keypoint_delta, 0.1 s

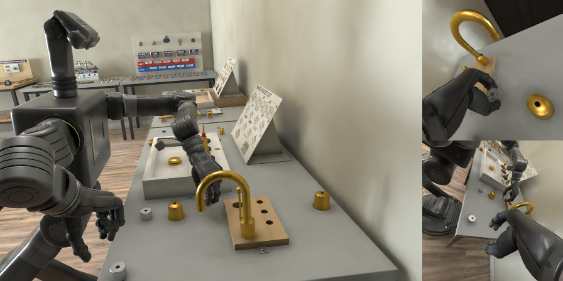R -228 341 451, 0 100 1, 30 -1 95, 42, tips 15 18 124, 24 76 125, 6 76 125, -10 40 66, -22 39 60. L -44 459 796, 0 100 0, -60 0 80, 27, tips 15 -26 124, 24 -68 125, 6 -69 125, -10 -40 59, -21 -40 54. Base. Camera 519, -2 33 94, 100 6 0

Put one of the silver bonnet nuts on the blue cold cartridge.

R499500501502499504500499495t500500500i500499500m500500500r500500500l500500500 L480467539507500487491500512t503473491i498512497m500514495r500499498l500499499 B500500500
